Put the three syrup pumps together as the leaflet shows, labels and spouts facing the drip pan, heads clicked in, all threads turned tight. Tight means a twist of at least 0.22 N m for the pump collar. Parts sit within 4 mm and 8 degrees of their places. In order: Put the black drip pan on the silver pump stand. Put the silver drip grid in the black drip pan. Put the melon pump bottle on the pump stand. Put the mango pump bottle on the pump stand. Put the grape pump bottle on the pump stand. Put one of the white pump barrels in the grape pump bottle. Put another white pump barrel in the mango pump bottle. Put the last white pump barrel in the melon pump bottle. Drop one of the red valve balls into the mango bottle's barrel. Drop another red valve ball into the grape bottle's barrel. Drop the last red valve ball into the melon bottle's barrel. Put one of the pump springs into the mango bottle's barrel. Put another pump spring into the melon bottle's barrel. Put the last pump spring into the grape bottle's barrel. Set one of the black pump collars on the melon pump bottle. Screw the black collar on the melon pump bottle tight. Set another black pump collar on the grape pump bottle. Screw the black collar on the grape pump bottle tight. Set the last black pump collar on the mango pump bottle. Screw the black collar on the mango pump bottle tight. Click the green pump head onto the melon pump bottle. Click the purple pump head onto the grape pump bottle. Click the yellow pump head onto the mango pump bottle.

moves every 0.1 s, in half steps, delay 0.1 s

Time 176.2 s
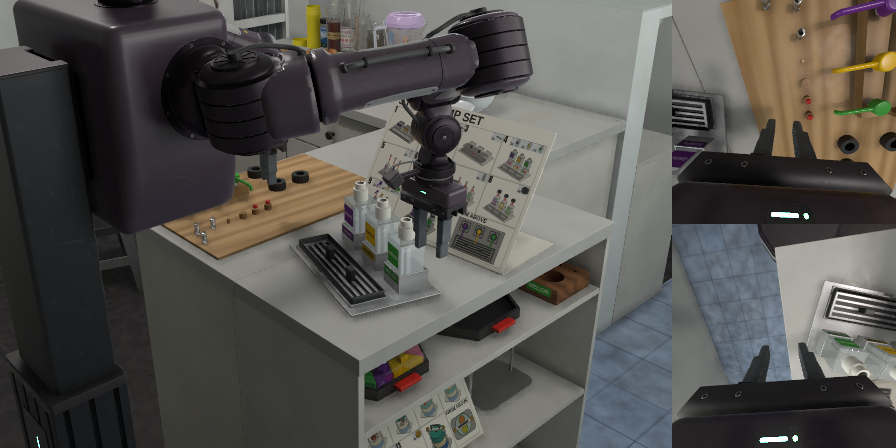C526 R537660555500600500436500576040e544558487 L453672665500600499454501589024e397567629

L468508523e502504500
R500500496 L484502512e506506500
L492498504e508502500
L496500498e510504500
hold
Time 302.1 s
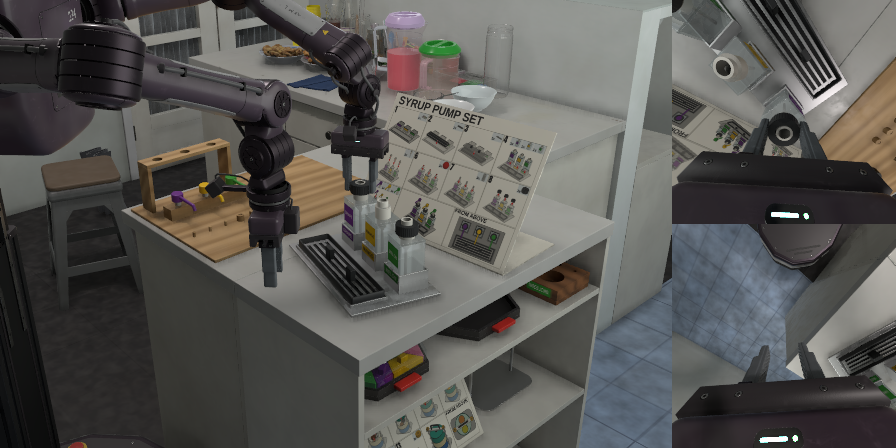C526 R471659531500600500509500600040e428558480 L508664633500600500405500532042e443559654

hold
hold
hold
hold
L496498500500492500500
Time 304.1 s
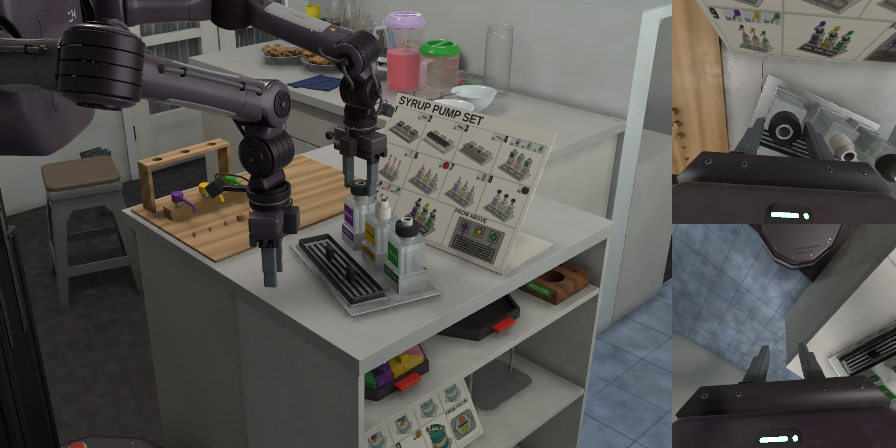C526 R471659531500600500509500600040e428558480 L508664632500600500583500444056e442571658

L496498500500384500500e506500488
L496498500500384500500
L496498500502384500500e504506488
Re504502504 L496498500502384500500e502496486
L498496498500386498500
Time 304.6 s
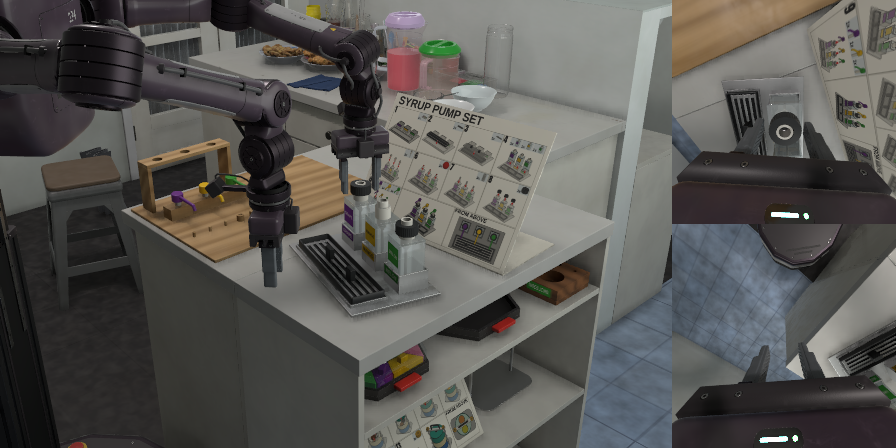C526 R471660531500600500509500600040e428559479 L507665633500600500587500549056e442571658

L496498500500384498500e502506492
L494502502500392500500e504502488
L498496500498434500500
L496498500500476500500
L496500500500496500500
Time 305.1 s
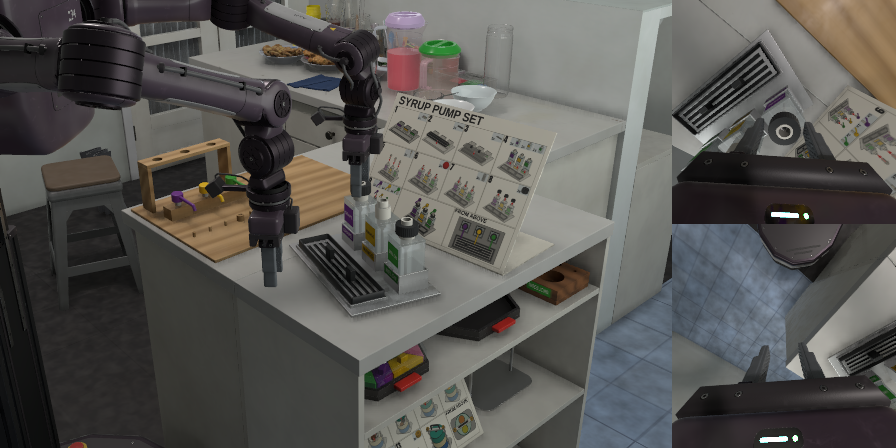C526 R471659531500600500509500600040e428558480 L508664633500600500521500598056e442571658

hold
L496498500500502500460
L496498500500500500460
L496498500500500500460
hold
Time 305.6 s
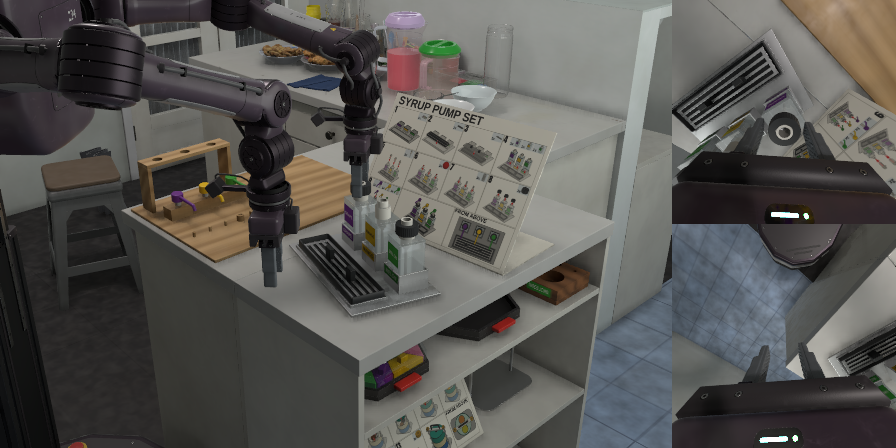C526 R471659531500600500509500600040e428558480 L508664633500600500521500598054e442571658

L496498500500500500460
L496498500500500500460
L496498500500508500490
L496498500500548500490
L496498500500592500490
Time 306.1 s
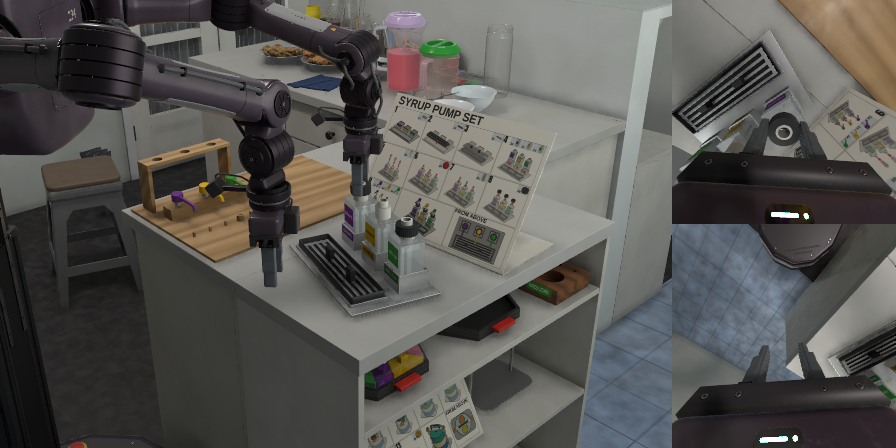C526 R471659531500600500509500600040e428558480 L508664633500600500536500593042e442571658

L496498500500612500500e508478482
L496498500500614500500
L494498498500616500500
L494498498500616500500
L494498498500616500500
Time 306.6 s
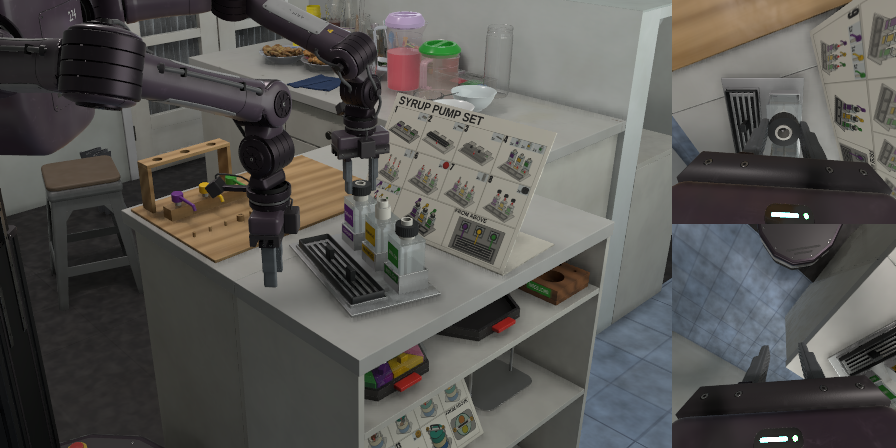C526 R471659531500600500509500600040e428558480 L508664633500600500599500512042e442564656

L494498500500614500500e502502486
L494498500500614502500e504512490
L494498500500614502500e504508490
L494498498500616502500e504506484
L494498498500616502500e504506484
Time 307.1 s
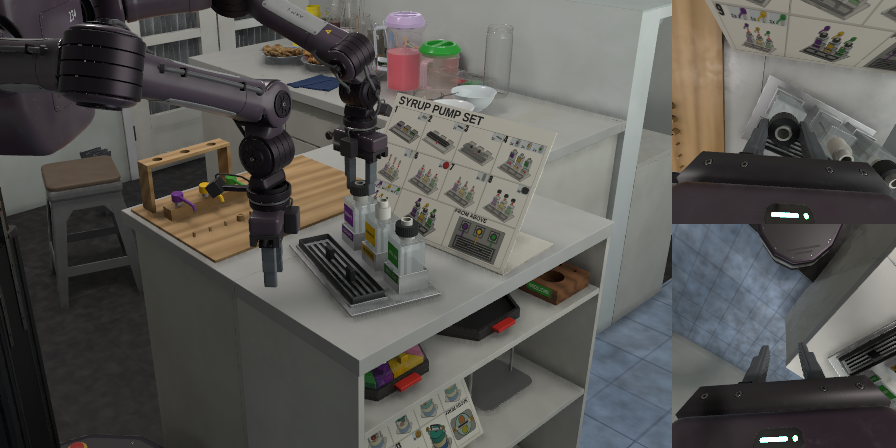C526 R471659531500600500509500600040e428558479 L508664633501600501557500418042e442563656

L494498500500614502500e504504486
L494498500500614502500e504510490
L494498500500616502500
L494498500500616502500e504504486
L496498500500616502500e506508490
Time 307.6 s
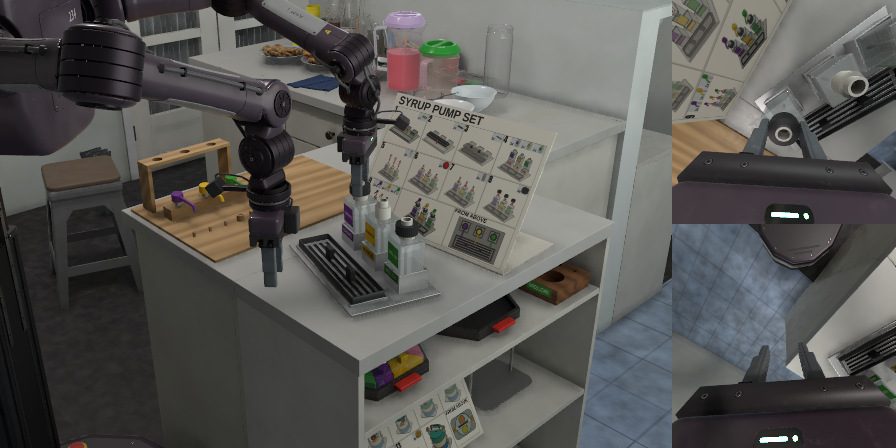C526 R471659531500600500509500600040e428558479 L508665633501600501453501412042e442563656

L496498500498616502500e504510490
L496498500500616502500e506510490
L494498500500614500500
L494498500500614500500e502500488
Re504500506 L496498500500608502500
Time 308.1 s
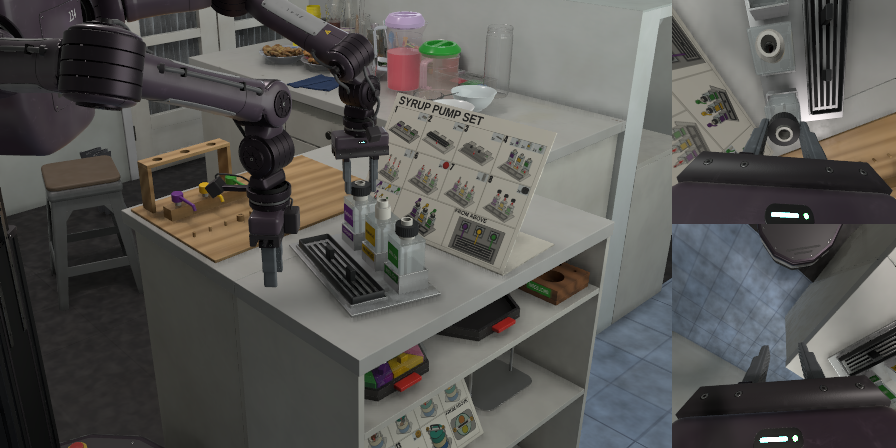C526 R471660531500600500509500600040e428559479 L508665633501600500400501501042e442563656

L496498500500566502500
L496498500500522502500
hold
L494498500500500500500
hold
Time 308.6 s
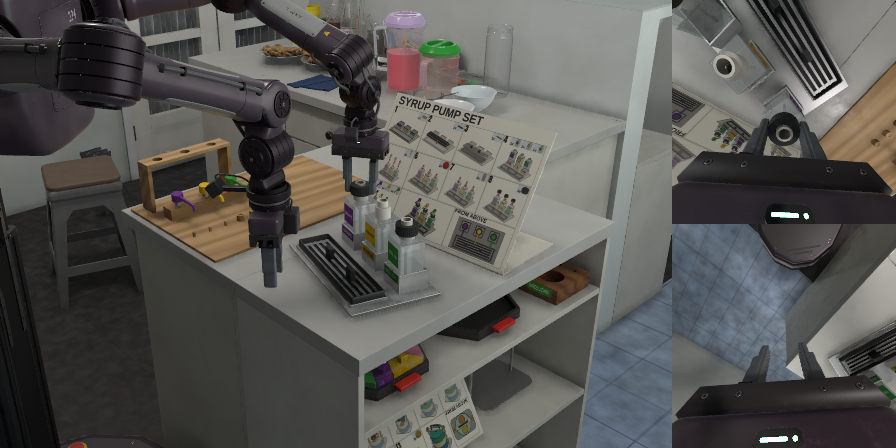C526 R471660531500600500509500600040e428558480 L508665633500600500405500530042e443561655

hold
L496498500500500502514
hold
hold
hold
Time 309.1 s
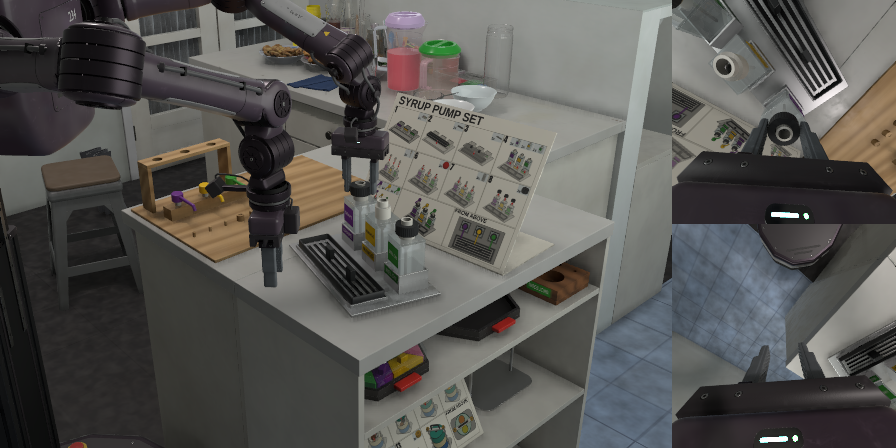C526 R471659531500600500509500600040e428558480 L508665633500600500405500530056e443561655

L496498500500492500500
L496498500500452500500
L496498500500408500500
L496498500500386500500
L498498502500382498500
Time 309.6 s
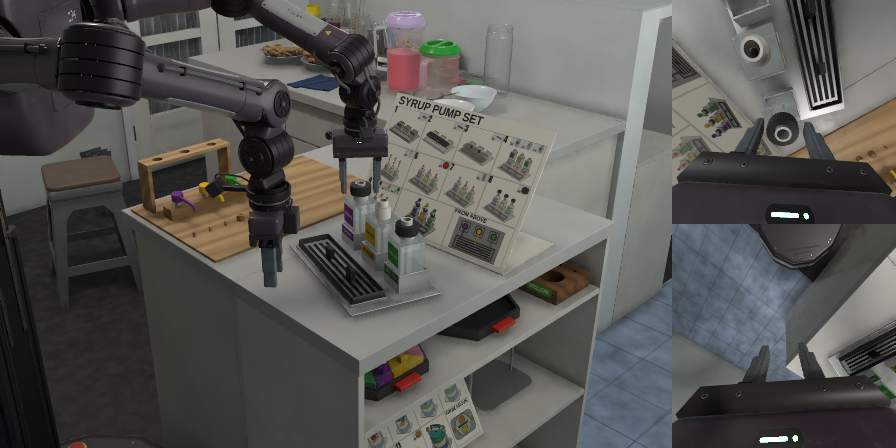C526 R471659531500600500509500600040e428558480 L507665632500600500404500472056e442565656

L496498502500384498500
L496498500500384500500
L496498498500382500500
L496500498500384500500
L496500500500384500500e500512490
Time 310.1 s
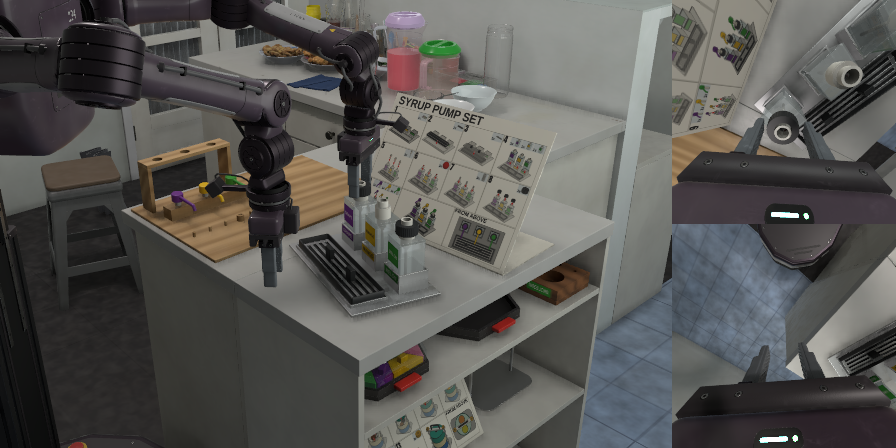C526 R471659531500600500509500600040e428558480 L508665632500600500482500402056e442571658

L496498500500382500500e502500488
L498496500500384498500e506498490
L496498500500384500500e504502488
L496498500500384500500e504504488
L496498498500384500500e504502488
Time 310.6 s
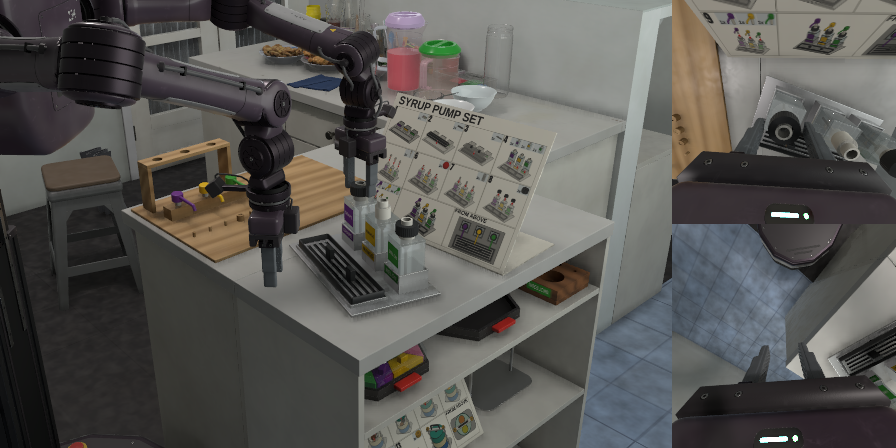C526 R471659531500600500509500600040e428558480 L508665633500600500580500440056e442571658

L496498500500382500500e506500488
L496498500500382500500
L496498500500384500500e506504488
L494500500500384500500
L498496498500382500500e504502486
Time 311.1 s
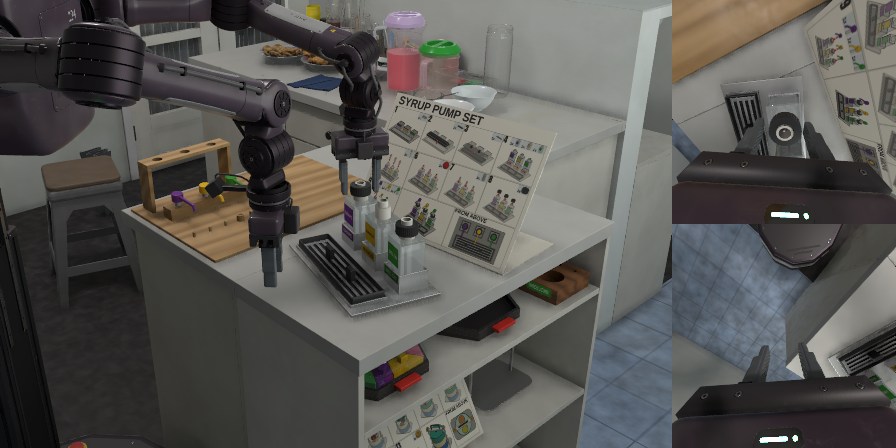C526 R471659531500600500509500600040e428558480 L508665632500600500589500545056e442571658

L496500502500382500500e504500488
L498496500500384500500e502500488
L494498500500390500500
L496498500500432500500
L496500502500476500500
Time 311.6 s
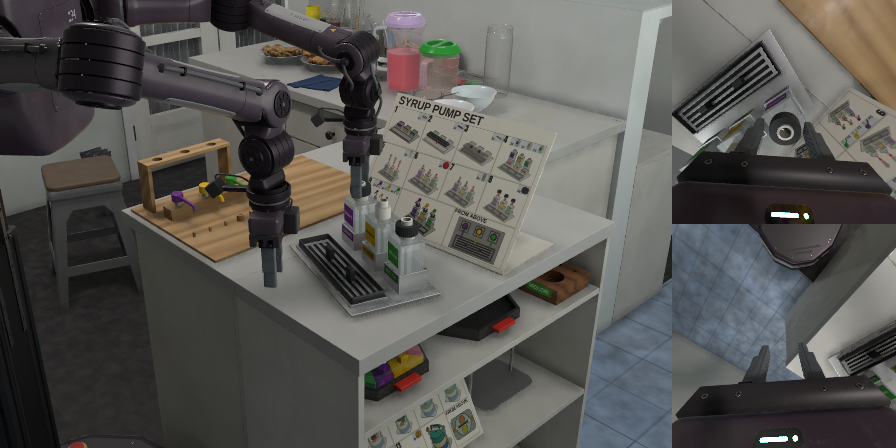C526 R471659531500600500509500600040e428558480 L508665633500600500515500599056e441572658

L496498500
hold
L496498500500502500460
L496498500500500500460
L496498500500500500460
hold
